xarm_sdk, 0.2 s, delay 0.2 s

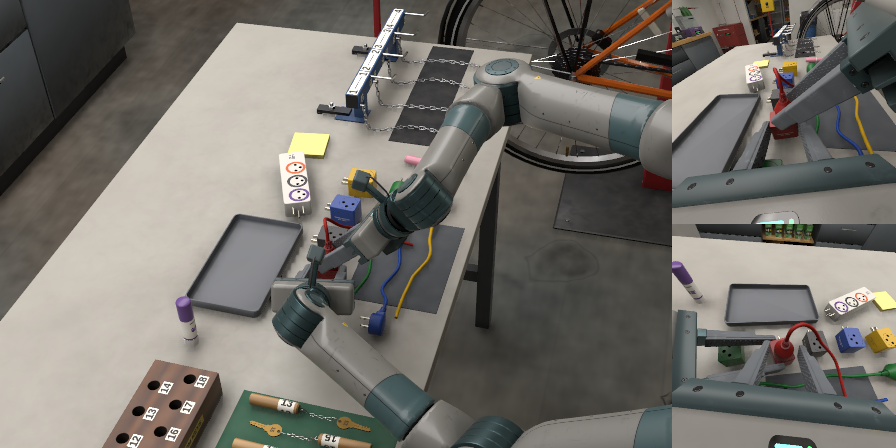R 680 -283 64, 63 -29 -72, -41 -91 1, 52. L 692 -266 35, 1 -88 -47, -100 -1 0, 49. Camera 458 959 1189, 13 -76 -64, -99 -12 -6
right.set_servo_cartesian([680.3, -283.1, 63.8, 179.2, -43.9, -23.5])
right.set_gripper_position(343)
left.set_servo_cartesian([691.8, -265.6, 35.2, -179.8, -62.1, -89.6])
left.set_gripper_position(325)

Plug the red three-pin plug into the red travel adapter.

right.set_servo_cartesian([673.3, -280.6, 73.8, 179.2, -43.8, -23.4])
left.set_servo_cartesian([692.2, -265.4, 34.0, -179.8, -62.0, -89.5])
left.set_gripper_position(259)
